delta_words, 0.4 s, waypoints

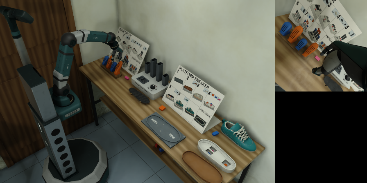R -196 1176 1736, -23 95 -21, 68 31 67, 38, tips 15 11 125, 15 83 126, 7 43 74. Base. Camera 1370, -1 66 76, 100 2 0

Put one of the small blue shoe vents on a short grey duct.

R right 2 down 2 away 2 tipaway 0 open 1t500500500i500500500m500500500 B582500498
